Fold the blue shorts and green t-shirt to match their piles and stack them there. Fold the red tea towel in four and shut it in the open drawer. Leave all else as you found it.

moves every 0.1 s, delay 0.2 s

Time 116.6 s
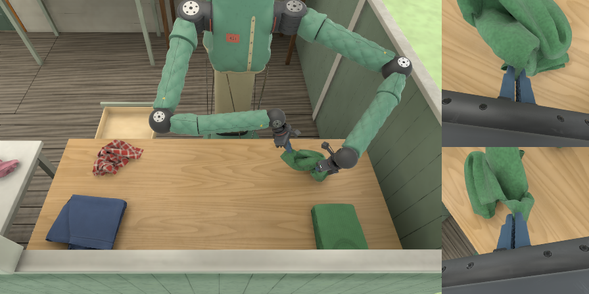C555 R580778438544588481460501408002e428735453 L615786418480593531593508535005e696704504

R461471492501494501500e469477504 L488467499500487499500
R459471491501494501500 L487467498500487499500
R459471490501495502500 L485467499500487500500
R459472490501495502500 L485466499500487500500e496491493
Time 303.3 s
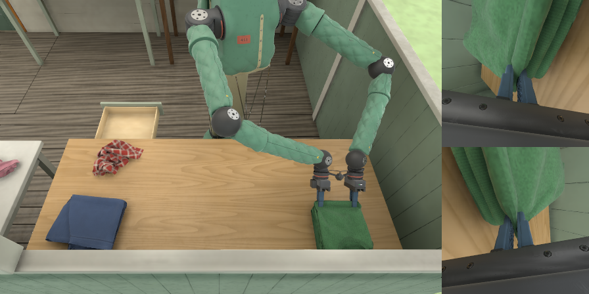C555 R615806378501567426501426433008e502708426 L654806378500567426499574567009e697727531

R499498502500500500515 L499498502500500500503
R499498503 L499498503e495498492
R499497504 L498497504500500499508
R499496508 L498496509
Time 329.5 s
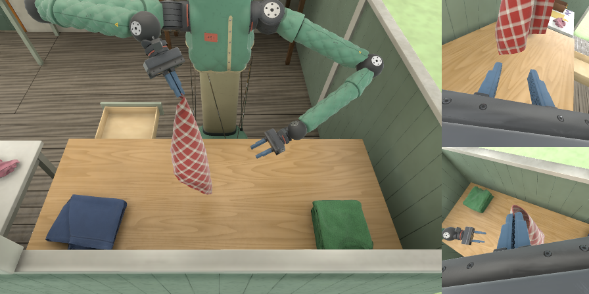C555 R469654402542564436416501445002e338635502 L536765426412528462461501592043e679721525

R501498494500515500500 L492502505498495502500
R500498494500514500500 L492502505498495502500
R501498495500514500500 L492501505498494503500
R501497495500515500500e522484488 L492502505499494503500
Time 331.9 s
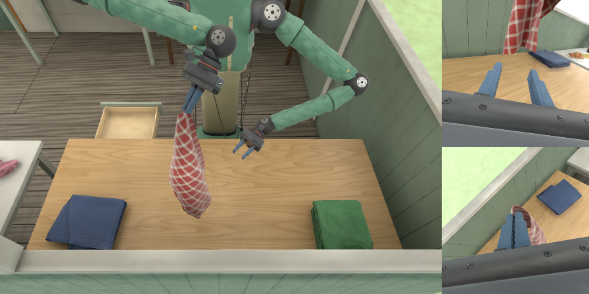C555 R474653384452564440422500562002e389606480 L519773427436504423423500564043e667741516

hold
hold
hold
R499499501
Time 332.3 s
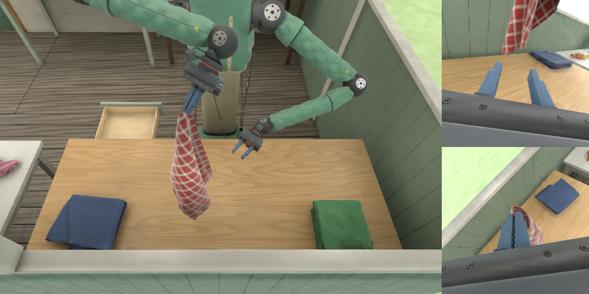C555 R474653384452564441422500563002e390606480 L519773427437503423423500563043e667741515

hold
hold
hold
hold
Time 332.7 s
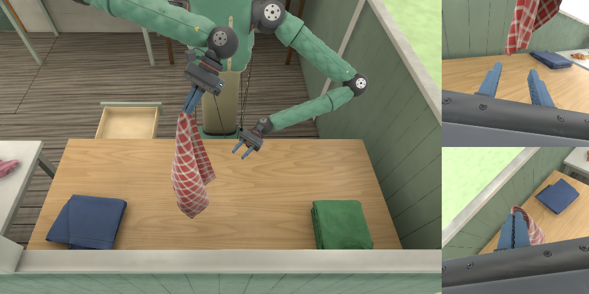C555 R474653384452564441422500563002e390606480 L519773427437504423423500563043e667741515

hold
hold
hold
hold
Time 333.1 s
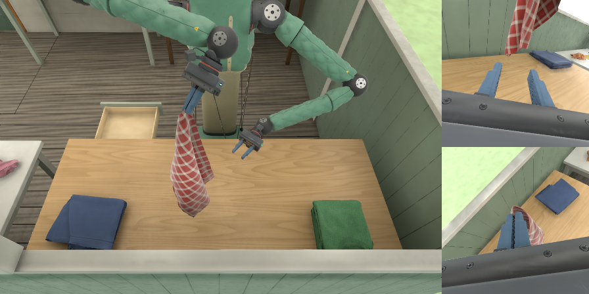C555 R474653384452564441422500563002e390606480 L519773427437503423423500563043e667741515

hold
hold
hold
hold
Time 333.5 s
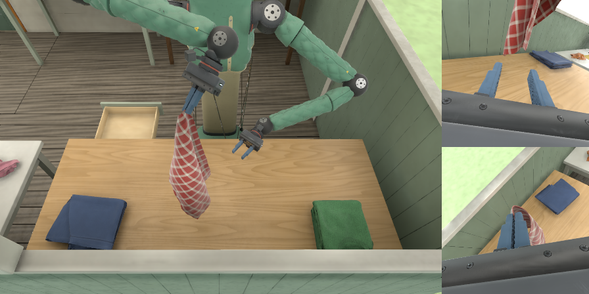C555 R474653384452564441422500563002e390606480 L519773427437504423423500563043e667741515

hold
hold
hold
hold
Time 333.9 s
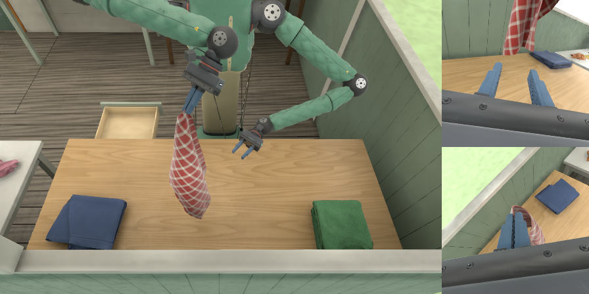C555 R474653384452565441422500563002e390606480 L519773427437504423423500563043e667741515

hold
hold
hold
hold
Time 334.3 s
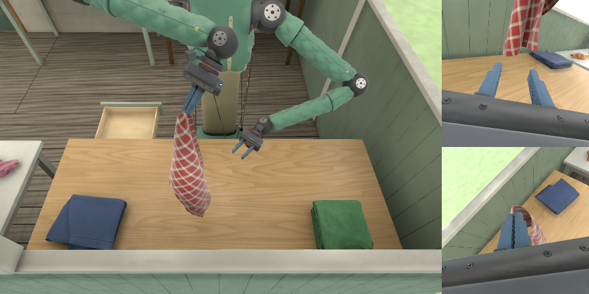C555 R474653384452564441422500563002e390606480 L519773427437504423423500563043e667741515

hold
hold
hold
hold
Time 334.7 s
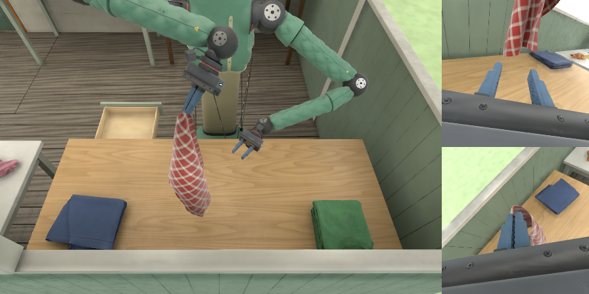C555 R474653384452564441422500563002e390606480 L519773427437504423423500563043e667741515

hold
hold
hold
hold
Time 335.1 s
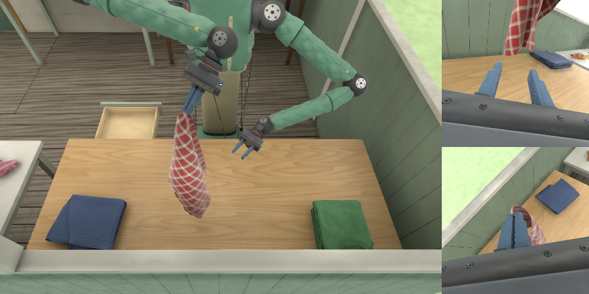C555 R474653384452564441422500563002e390606480 L519773427437504423423500563043e667741515

hold
hold
hold
hold
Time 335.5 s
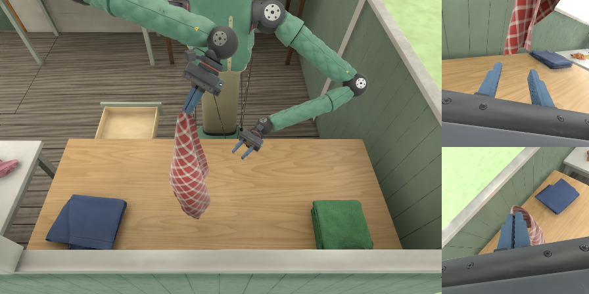C555 R474653384452564441422500563002e390606480 L519773427437504423423500563043e667741515

hold
hold
hold
hold
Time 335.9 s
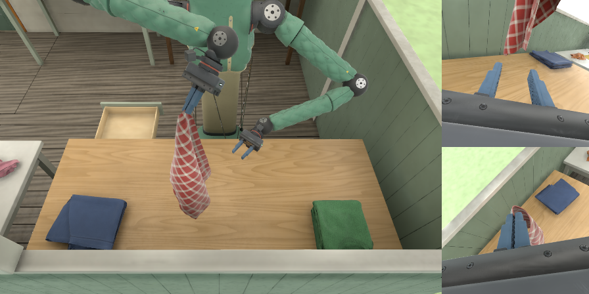C555 R474653384452564441422500563002e390606480 L519773427437504423423500563043e667741515

hold
hold
hold
hold
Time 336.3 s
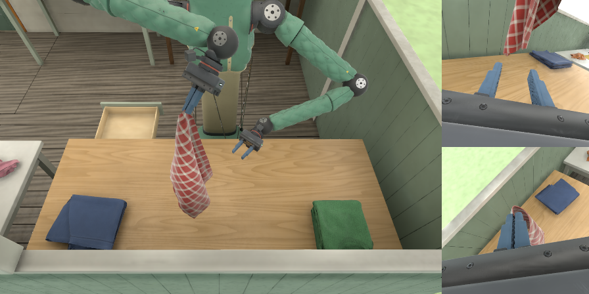C555 R474653384452564441422500563002e390606480 L519773427437504423423500563043e667741515

hold
hold
hold
hold
hold
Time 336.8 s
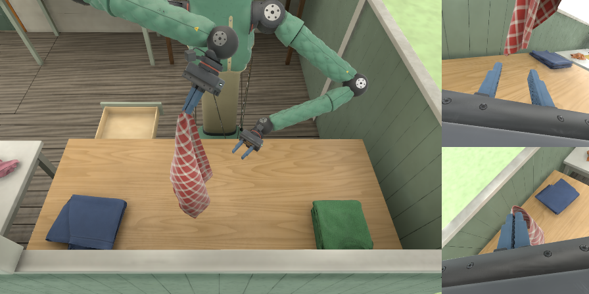C555 R474653384452564441422500563002e390606480 L519773427437504423423500563043e667741515

hold
hold
hold
hold
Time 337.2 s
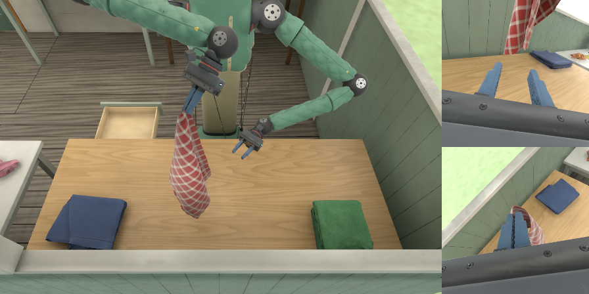C555 R474653384452564441422500563002e390606480 L519773427437504423423500563043e667741515

hold
hold
hold
hold
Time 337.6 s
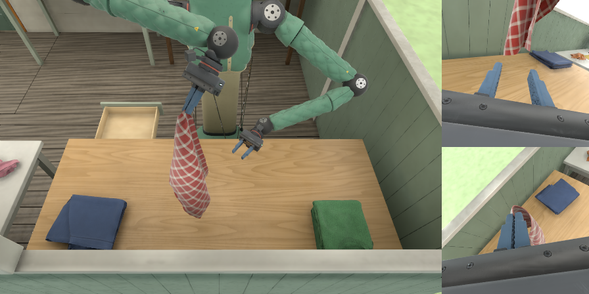C555 R474653384452564441422500563002e390606480 L519773427437504423423500563043e667741515

hold
hold
hold
hold
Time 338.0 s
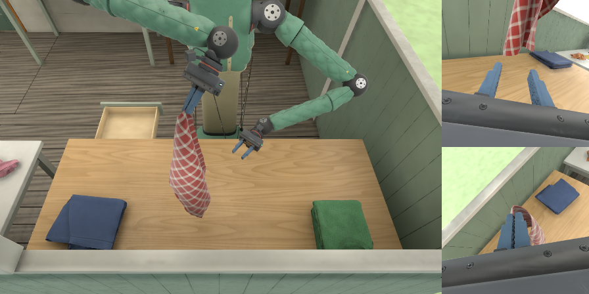C555 R474653384452564441422500563002e390606480 L519773427437504423423500563043e667741515

hold
hold
hold
hold
hold
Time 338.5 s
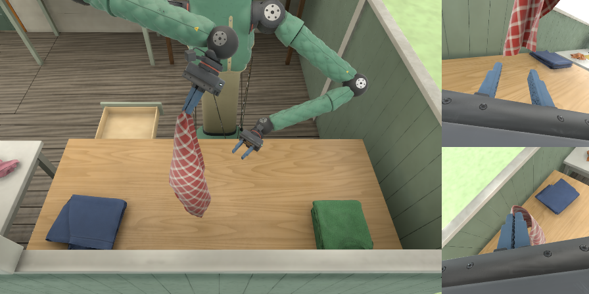C555 R474653384452564441422500563002e390606480 L519773427437504423423500563043e667741515

hold
hold
hold
hold
